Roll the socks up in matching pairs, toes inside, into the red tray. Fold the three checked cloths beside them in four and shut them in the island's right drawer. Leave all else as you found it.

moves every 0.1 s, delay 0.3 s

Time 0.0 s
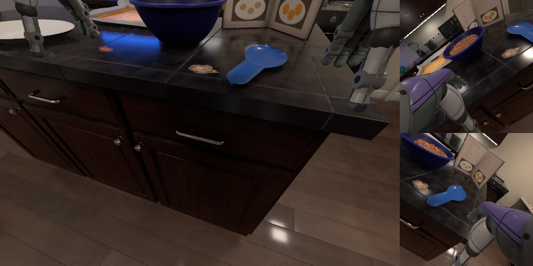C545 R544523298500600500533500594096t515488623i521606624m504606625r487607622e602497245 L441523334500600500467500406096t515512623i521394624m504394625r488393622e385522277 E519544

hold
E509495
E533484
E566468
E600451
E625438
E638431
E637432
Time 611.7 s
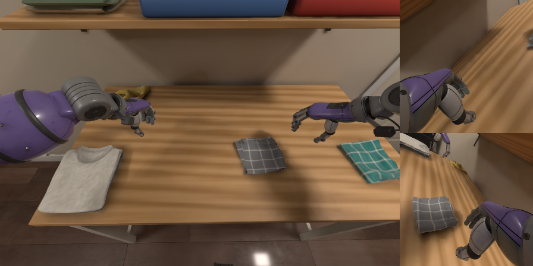C552 R586604332499600501429498570054t515512624i521582625m504582625r488582621e624529250 L456604339500600500466500406041t515481624i521425625m504425625r488425622e391557266 E500552

B500532500
B500529501
B500526501
B500522500
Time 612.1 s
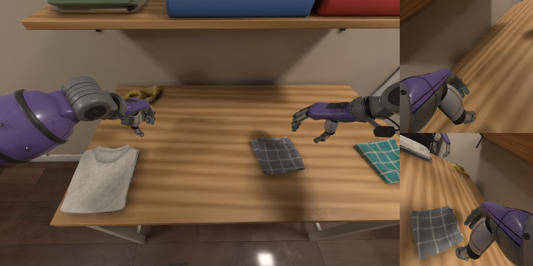C552 R586604332499600501429498570054t515512624i521582625m504582625r488582621e624529250 L456604339500600500466500406041t515481624i521425625m504425625r488425622e391557266 E500552

B500519500
B500514500
B500510500
B500505500
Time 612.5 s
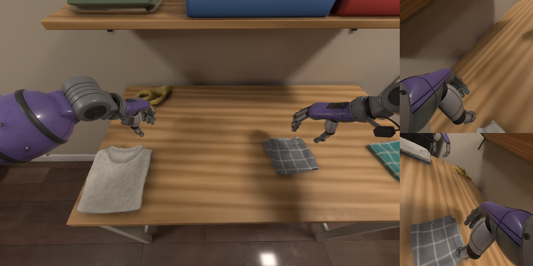C552 R586604332499600501429498570054t515512624i521582625m504582625r488582621e624529250 L456604339500600500466500406041t515481624i521425625m504425625r488425622e391557266 E500552

hold
hold
L496502516500495500500t500498500i500502500m500503500r500503500
L492505532500490500500t500495500i500505500m500505500r500505500
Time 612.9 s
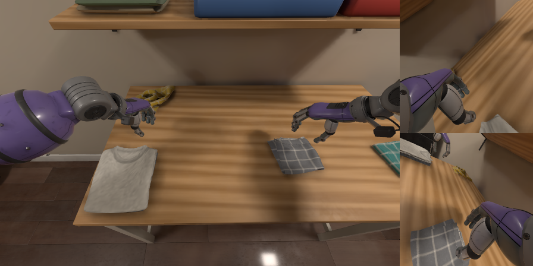C552 R586604332499600501429498570054t515512624i521582625m504582625r488582621e623529250 L456604339500600500466500406041t515481624i521425625m504425625r488425622e391557266 E500552

L490506540501488500500i500505500m500505500r500505500
L490506540501488500500t500496500i500504500
L490505539501488500500
L490505539501489500500t501491498i500505499m500503499
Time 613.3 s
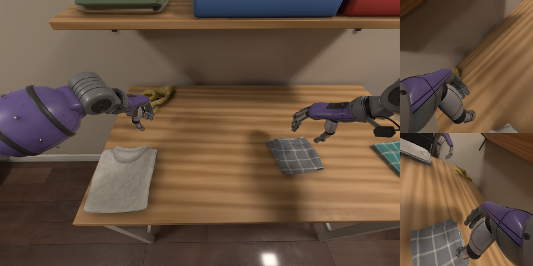C552 R586604332499600501429498570054t515512624i521582625m504582625r488582621e623529250 L453606349500600500477500403033t515477624i521430625m504430625r488430622e395559270 E500552

L491506538501492500500t500501500i500501500m500501500
L491507537501494500500t500495499i500503499m500502499
L492508537501495500500t499503501i500498500m500499500e522497520
L492508537501496501500
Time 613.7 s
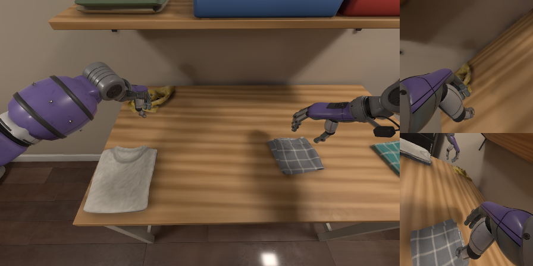C552 R586604332499600501429498570054t515512624i521582625m504582625r488582621e623529250 L449608365500600500491500400024t516472623i521434625m504432625r488431622e404561278 E500552

L492507536501496501500t500503501
L493507534501496500500
L496504522
L498501509
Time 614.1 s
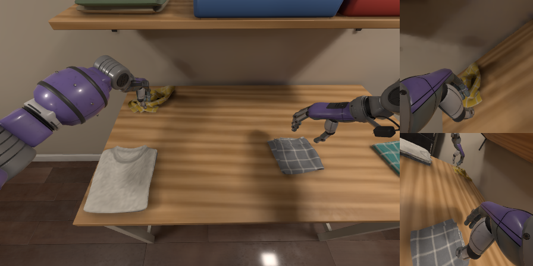C552 R586604332499600501429498570054t515512624i521582625m504582625r488582621e623529250 L445612380500600500498500400027t515474624i521432625m504432625r488431622e414560287 E500552

L499500501
hold
L500501500501500501500t500503500i500496500m500497500r500497500
L501501500505502500500t500506500i500494500m500494500r500494500
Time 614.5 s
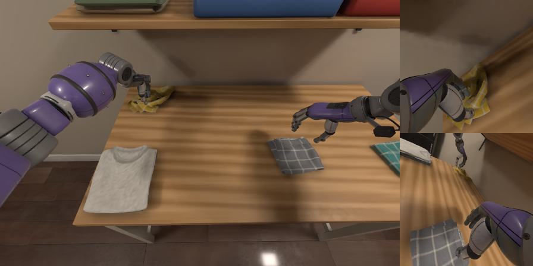C552 R586604332499600501429498570054t515512624i521582625m504582625r488582621e623529250 L444613386500600501500501400028t515475624i521432625m504432625r488431622e420559290 E500552

L503501500509504499500
L503502499511504499500
L504501499511505499500
L504502499511505499500
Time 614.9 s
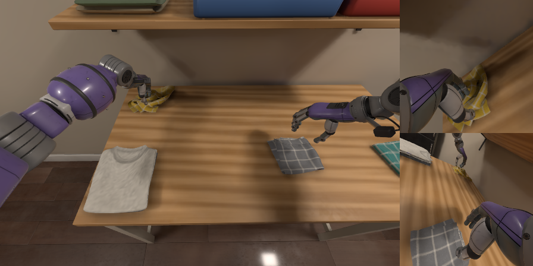C552 R586604332499600501429498570054t515512624i521582625m504582625r488582621e623529250 L445613386500600508497508400038t515480624i521427625m504427625r488426622e417561288 E500552

L503502500511505499500
L503502500511505498500
L503502500511505498500
L503503499511505499500
